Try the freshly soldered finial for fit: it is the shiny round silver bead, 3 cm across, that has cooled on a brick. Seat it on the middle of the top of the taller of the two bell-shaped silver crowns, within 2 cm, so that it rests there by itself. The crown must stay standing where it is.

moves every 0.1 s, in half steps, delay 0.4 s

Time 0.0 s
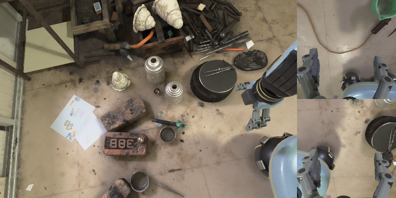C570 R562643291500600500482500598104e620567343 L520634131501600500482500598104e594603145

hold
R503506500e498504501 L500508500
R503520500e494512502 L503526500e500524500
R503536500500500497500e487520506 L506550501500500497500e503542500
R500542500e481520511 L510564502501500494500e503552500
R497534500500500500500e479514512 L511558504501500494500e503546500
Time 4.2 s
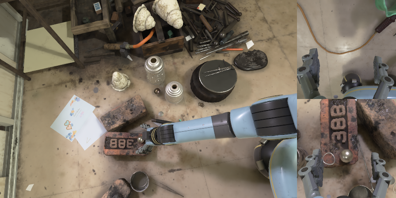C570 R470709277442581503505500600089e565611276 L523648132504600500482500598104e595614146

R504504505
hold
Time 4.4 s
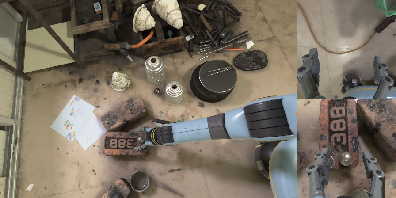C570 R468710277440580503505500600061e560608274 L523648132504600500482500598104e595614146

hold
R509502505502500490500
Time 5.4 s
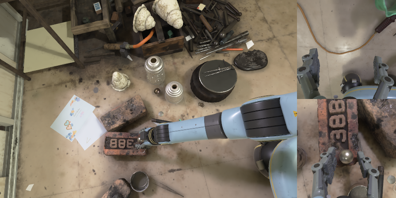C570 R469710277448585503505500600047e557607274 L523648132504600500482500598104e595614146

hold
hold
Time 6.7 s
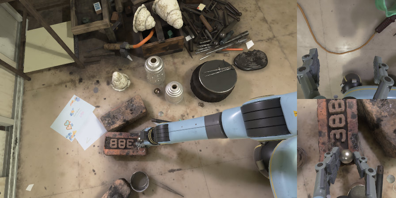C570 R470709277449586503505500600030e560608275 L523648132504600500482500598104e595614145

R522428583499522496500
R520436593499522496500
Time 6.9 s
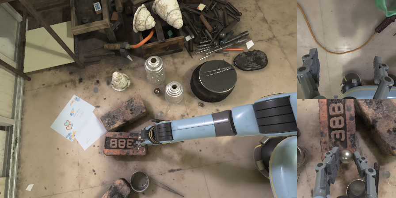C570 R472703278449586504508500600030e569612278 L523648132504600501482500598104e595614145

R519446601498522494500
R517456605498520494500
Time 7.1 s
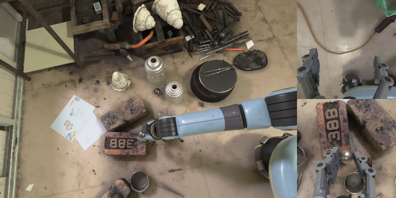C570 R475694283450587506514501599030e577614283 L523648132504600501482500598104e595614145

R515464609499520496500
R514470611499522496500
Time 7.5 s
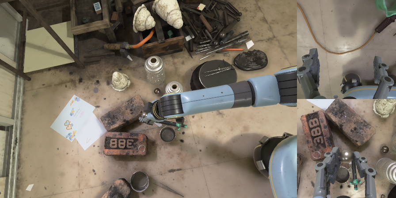C570 R479680300455588512528501596030e583612298 L523648132504600501482500598104e595614145

R512486612499520496500
R512490612499520496500
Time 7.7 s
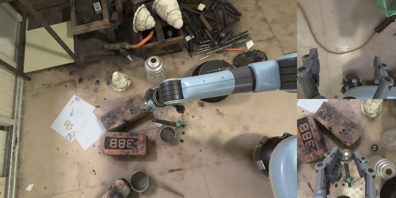C570 R481676312457589515535501594030e584609306 L523648132504600501482500598104e595614145

R511496613499520496500
R511502610499520496500
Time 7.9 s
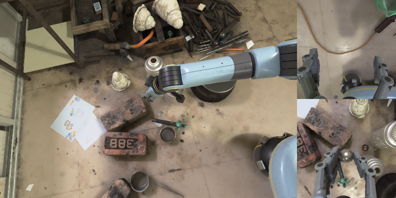C570 R482674323460590517542501591030e583605313 L523648132504600501482500598104e595614145

R511508600500520497500
R510512588500516497500
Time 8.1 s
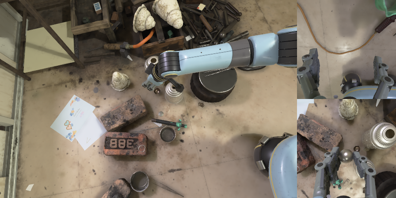C570 R484673334463591519549501587030e582601319 L523648132504600501482500598104e595614145

R510514565500510497500
R507514543
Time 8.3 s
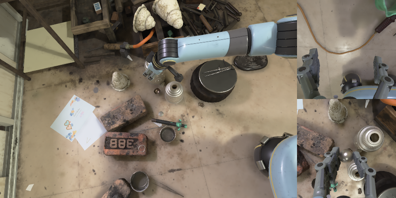C570 R485672346466592521555501583030e580597323 L523648132504600500482500598104e595614145

R504508520
hold
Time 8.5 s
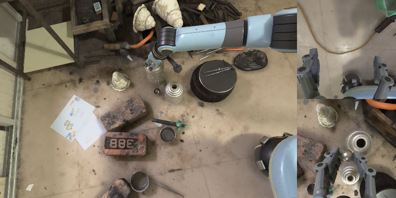C570 R486673357469592523561501579030e577594324 L523648132504600500482500598104e595614145

hold
hold
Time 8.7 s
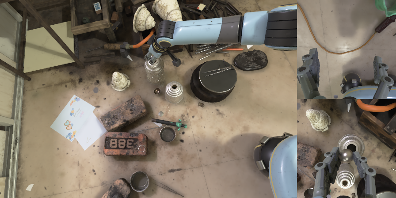C570 R487675364471593523564501577030e573593324 L523648132504600500482500598104e595614145

R497520505
R494538508
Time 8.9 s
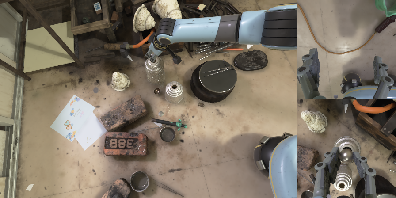C570 R487676367471593524564501576030e572592324 L523648132504600500482500598104e595614145

R495544504
R498534501
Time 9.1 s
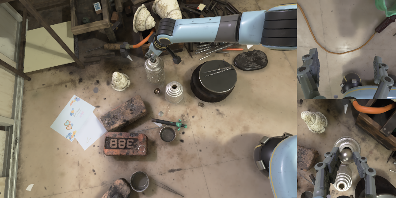C570 R487676367471593524564500577030e572592324 L523648132504600500482500598104e595614145

R500524500
R500514500
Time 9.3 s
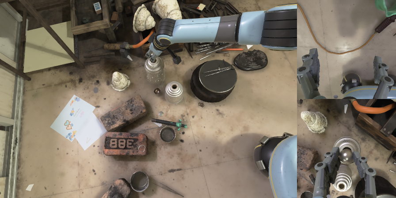C570 R487677368471593524564500577030e570592323 L523648132504600500482500598104e595614145

R500506500
hold
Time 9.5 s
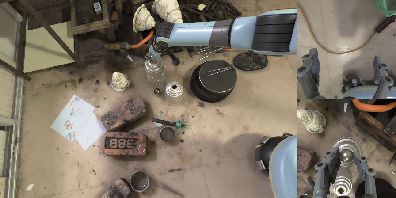C570 R487681368471593524564501577030e565592320 L523648132504600500482500598104e595614145

hold
hold
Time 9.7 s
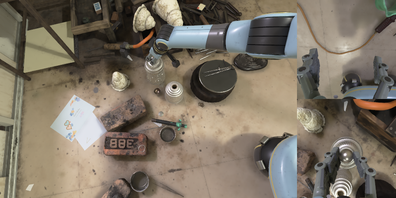C570 R487685368471593524564500577030e561592318 L523648132504600500482500598104e595614146

R500502500500502500533
hold
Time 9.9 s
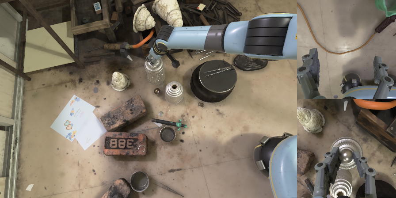C570 R487686368471593524564500576030e560591317 L523648132504600500482500598104e595614145

hold
hold
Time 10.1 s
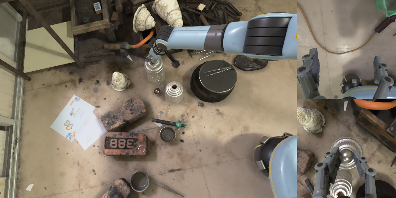C570 R486686368471593524564500577030e560591317 L523648132504600500482500598104e595614145

hold
hold
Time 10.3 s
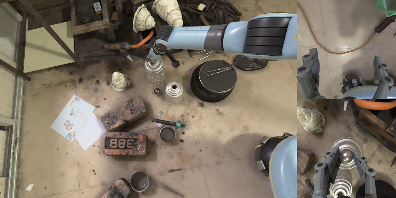C570 R486686368471593524565500576032e560591317 L523648132504600500482500598104e595614145

R502490499
R505474496
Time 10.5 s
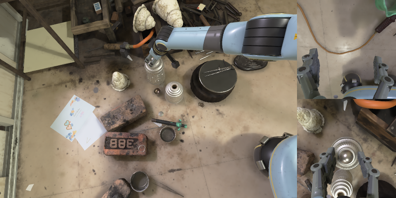C570 R487686368471593524565500576056e559591316 L523648132504600500482500598104e595614145

R509448495
R512422493
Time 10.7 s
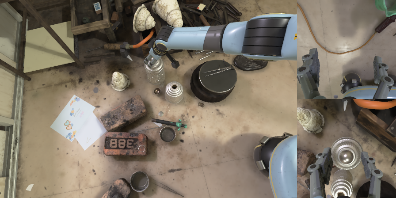C570 R486686368471593524565500576063e559591316 L523648132504600500482500598104e595614145

R514406491
R514408489
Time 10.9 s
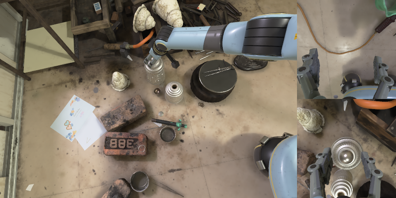C570 R486685368471593524565500576063e560592317 L523648132504600500482500598104e595614145

R512424490
R509446492
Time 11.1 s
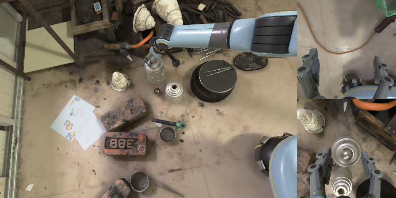C570 R487681368471593524565500576063e568593321 L523648132504600500482500598104e595614145

R505468496
R502486499
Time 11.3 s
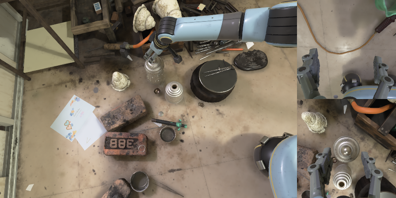C570 R488674367471593525565500576063e576591327 L523648132504600501482500598104e595614145

R500494500500500500500
hold
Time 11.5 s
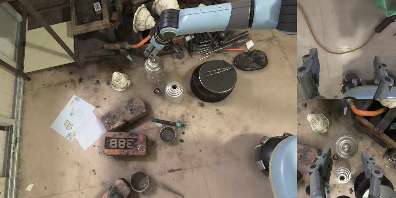C570 R490663365471592525565500576063e581587333 L523648132504600501482500598104e595614145

hold
hold
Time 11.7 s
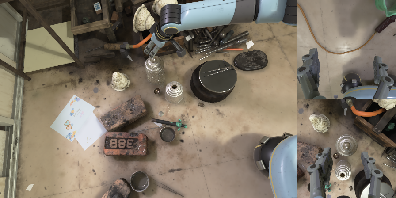C570 R491660365471593524565500576063e582585335 L523648132504600500482500598104e595614145

hold
hold
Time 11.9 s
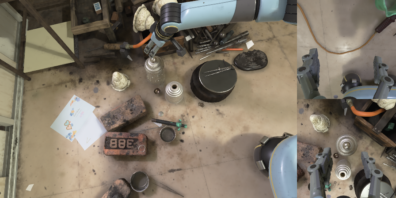C570 R490659365471593524565500576063e582585335 L523648132504600500482500598104e595614145

hold
hold
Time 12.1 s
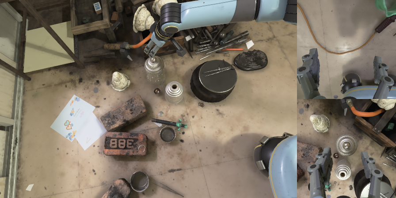C570 R491659365471593524565500576063e582585335 L523648132504600500482500598104e595614145

hold
hold
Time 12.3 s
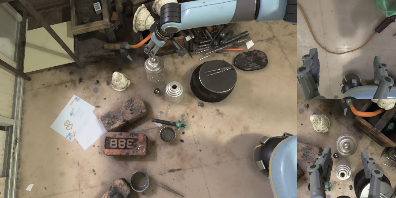C570 R491659365471593524565500576063e582585336 L523648132504600500482500598104e595614145

hold
hold
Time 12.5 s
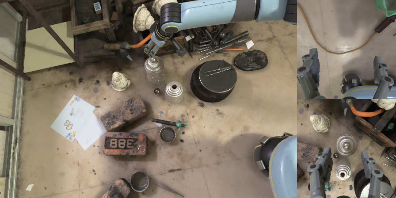C570 R491659365471593524565500576063e582585336 L523648132504600500482500598104e595614146

hold
hold
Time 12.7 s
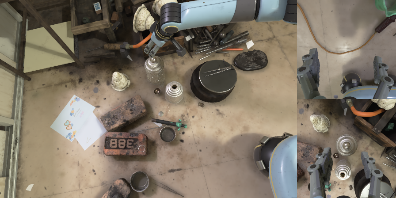C570 R491659365471593524565500576063e582585336 L523648132504600500482500598104e595614146

done
